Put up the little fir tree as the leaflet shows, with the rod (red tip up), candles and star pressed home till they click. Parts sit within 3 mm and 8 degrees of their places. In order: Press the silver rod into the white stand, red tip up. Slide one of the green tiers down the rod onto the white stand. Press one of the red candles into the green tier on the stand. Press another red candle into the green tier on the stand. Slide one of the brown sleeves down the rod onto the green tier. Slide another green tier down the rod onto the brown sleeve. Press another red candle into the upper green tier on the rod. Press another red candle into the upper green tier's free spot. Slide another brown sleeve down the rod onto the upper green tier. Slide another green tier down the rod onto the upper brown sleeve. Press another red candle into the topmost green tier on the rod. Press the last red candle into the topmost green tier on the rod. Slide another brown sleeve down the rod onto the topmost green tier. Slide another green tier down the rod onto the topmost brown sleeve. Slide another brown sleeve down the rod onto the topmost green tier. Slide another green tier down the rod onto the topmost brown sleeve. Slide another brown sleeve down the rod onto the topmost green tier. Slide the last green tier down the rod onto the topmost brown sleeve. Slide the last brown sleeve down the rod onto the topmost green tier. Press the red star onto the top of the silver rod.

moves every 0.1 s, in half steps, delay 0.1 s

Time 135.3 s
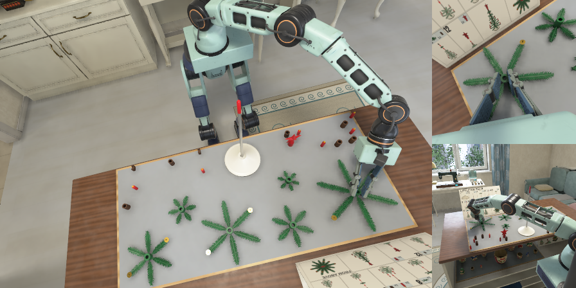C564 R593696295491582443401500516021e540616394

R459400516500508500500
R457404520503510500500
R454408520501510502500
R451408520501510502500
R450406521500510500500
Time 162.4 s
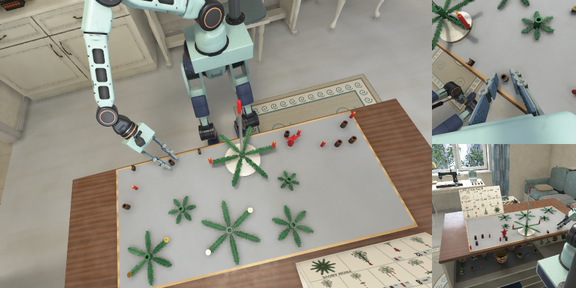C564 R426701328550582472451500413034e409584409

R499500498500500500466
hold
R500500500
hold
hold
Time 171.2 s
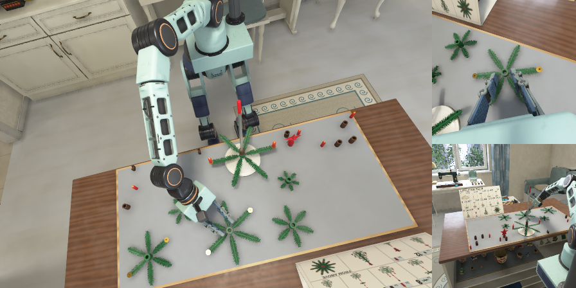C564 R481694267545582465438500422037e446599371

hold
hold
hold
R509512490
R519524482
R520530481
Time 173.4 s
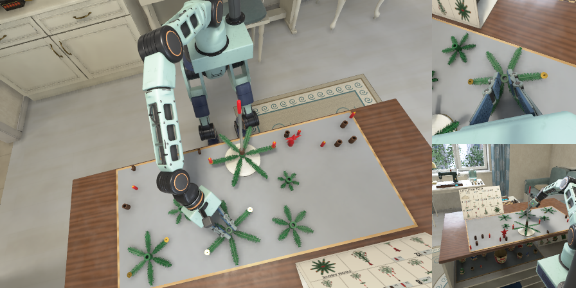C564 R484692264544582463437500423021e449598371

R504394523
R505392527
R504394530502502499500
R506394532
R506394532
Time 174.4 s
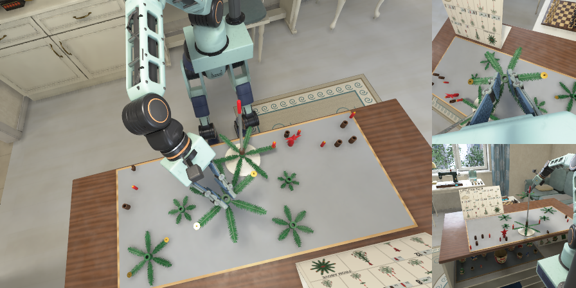C564 R487638280544582463436500423021e454568392

R507398536
R507396536
R509396539
R511404545
R516416563500498500500
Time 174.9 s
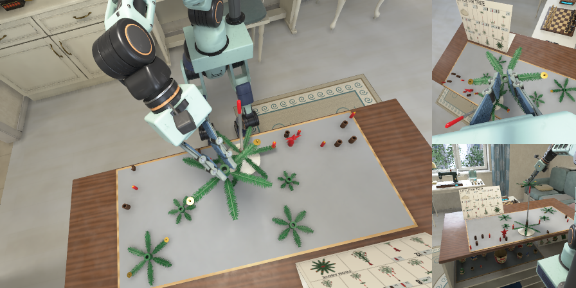C564 R489610290544582463436500423021e457559403

R517434580
R521460594
R520482603502498499500
R520500606
R519510598
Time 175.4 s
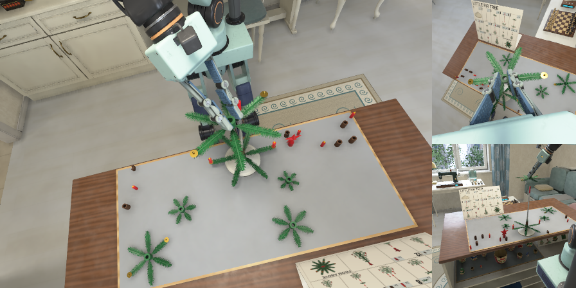C564 R494596313544582463437499423021e463549425

R517514580
R509512552
R505508525
hold
R500500500
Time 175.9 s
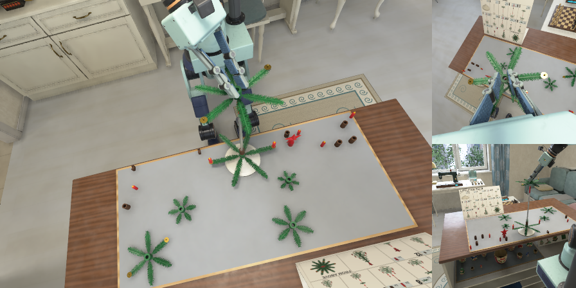C564 R498598331544582464437500422021e471545443

hold
hold
hold
hold
R503514497
R505526496
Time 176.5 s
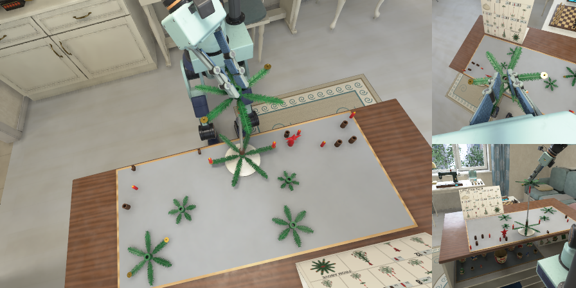C564 R498599331544582464437500422021e471545443

R503528497
R501526502
R498532501
R498546501
R500570500
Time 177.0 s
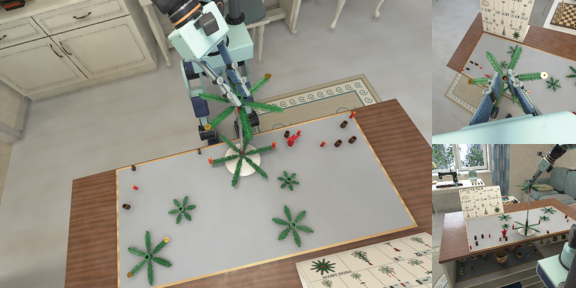C564 R498607330545582464437500422021e471545443

R500590500
R500604500
R498604501
R500606503
R501604502500498500500
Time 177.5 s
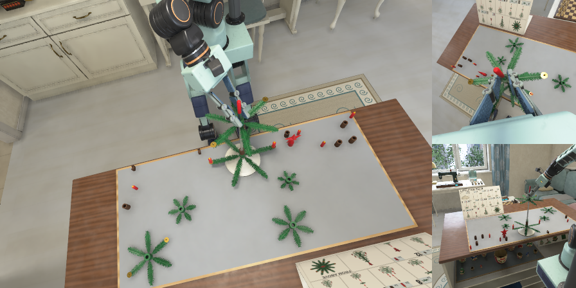C564 R498633330545582464437500422021e469546438

R501602502
R500604503
R500602503
R501602502
R501592502
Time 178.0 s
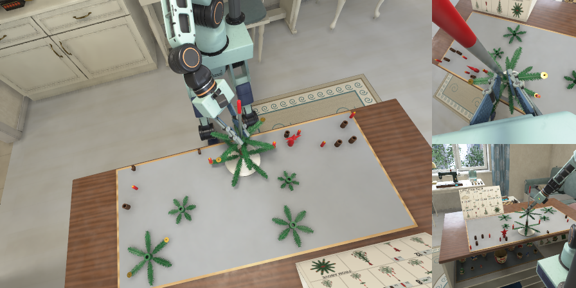C564 R498661330545582464438500422021e463549425

R500578503
R500552503501498502500
R501532504
R503514503
hold
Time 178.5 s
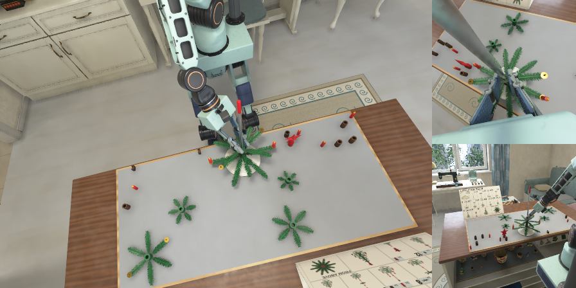C564 R498676330545582464438499421021e456554413

hold
R501502502
R500500500502500499516
hold
hold
hold
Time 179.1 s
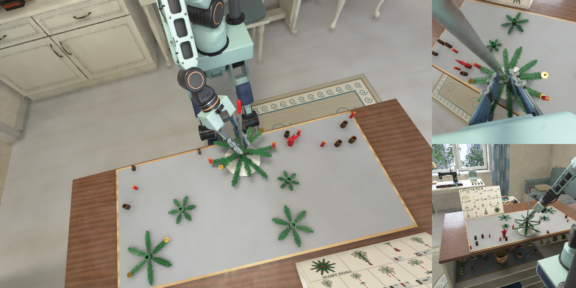C564 R498676330545582464438500421037e456554413

R497496500500500500489
R481486508500502500500
R458476519500504500500
R430472519500508500500
R408476511502512499500
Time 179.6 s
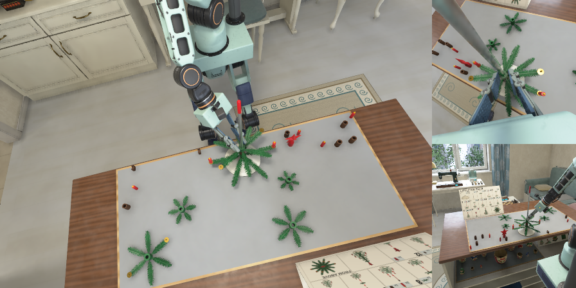C564 R494673332544582464437500422026e456552417

R397488498502514499500
R390498487500518500500
R394508482500520500500
R394512479501522502500
R396516478501522502500
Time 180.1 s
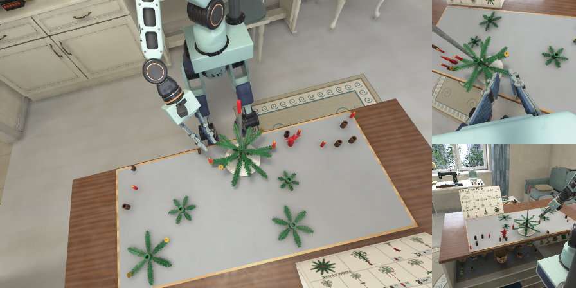C564 R467671331539582458426500432026e452552421

R396518478500524500500
R394520479498524501500
R393522477500526503500
R397522476501524502500
R396526475500524500500
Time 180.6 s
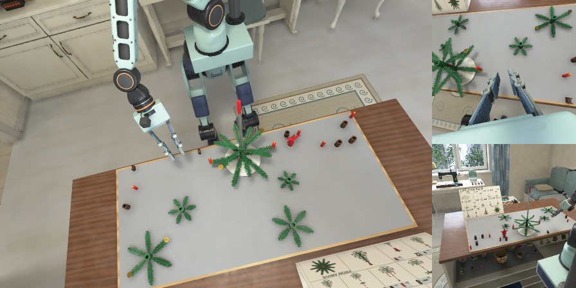C564 R438676325529582451413500450026e442557416

R396528475498522501500
R400528474498520501500
R399532472500518503500
R400536471500516503500
R408540467498516501500
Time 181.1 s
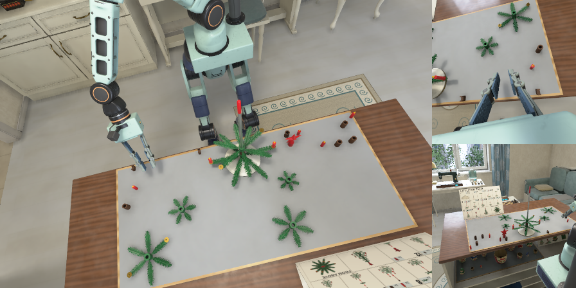C564 R410683317519582446406501467026e430566409

R418542467498516501500
R440540469498512501500
R470530476498508501500
R488518486
hold
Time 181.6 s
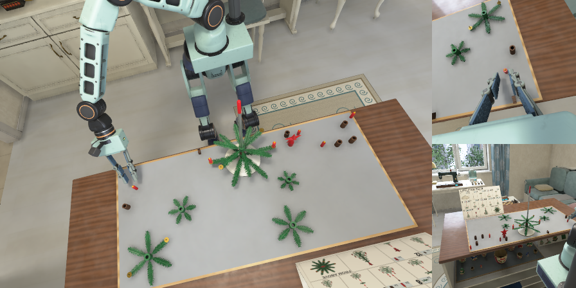C564 R392693309513582444402501478026e421578401

hold
hold
hold
hold
hold
R501514486
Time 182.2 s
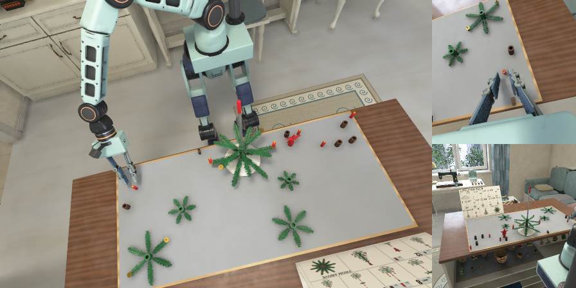C564 R391694309512582444402500479026e421579401

R503528472
R506534469
R505526478
R502514490
hold
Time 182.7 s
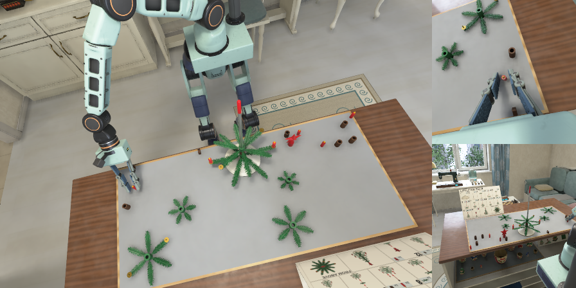C564 R392701303513582444402500479026e419584396

R500500500
R500500500500500500474
hold
hold
hold
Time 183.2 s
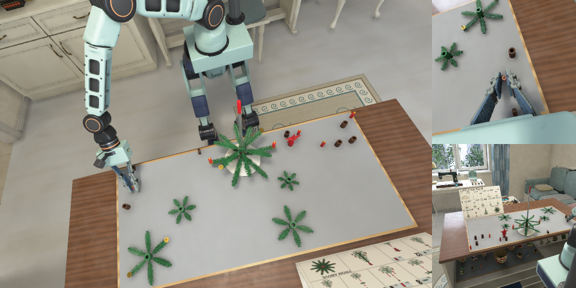C564 R392701303512582444402500479012e419585396

hold
hold
hold
hold
R508480501500498500500
R523458502
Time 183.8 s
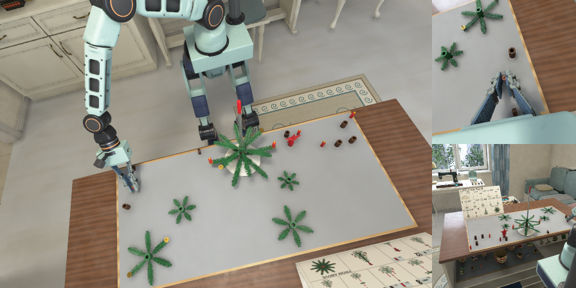C564 R392701303513582444402500479011e419585396

R549444506501494502500
R573446507501490502500
R586450509502490499500
R591456510500488497500
R593462509502488499500
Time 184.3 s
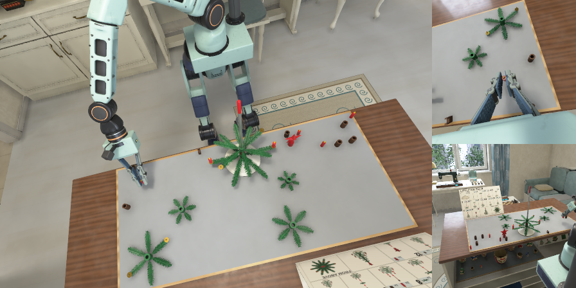C564 R410687305516582445404500472011e429573401

R593464509502488499500
R596464509500488500500
R594464510499490498500
R594466510500492497500
R597468510502492499500
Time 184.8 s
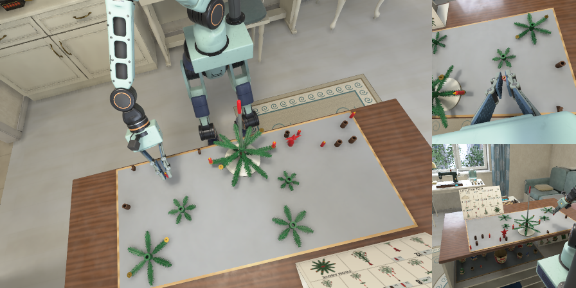C564 R435677308521582446407500463011e440562406

R598470512500494500500
R598470512500496500500
R596472512500496500500
R598476512
R597482513502498499500
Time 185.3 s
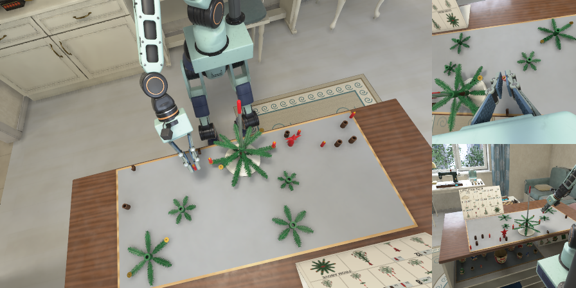C564 R461669311523582448409499459011e453555413

R591486513
R567500509
R541512505500498500500
R518512503
hold
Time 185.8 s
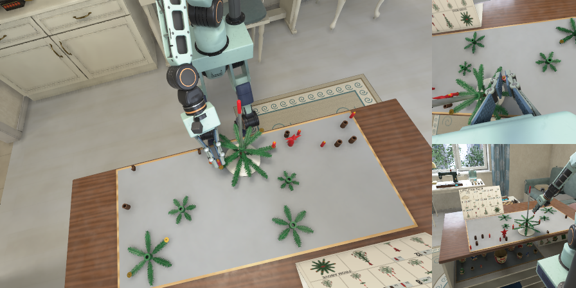C564 R480669314524582448409500458011e462553415

R500500500
hold
hold
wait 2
R500508497
R502514493
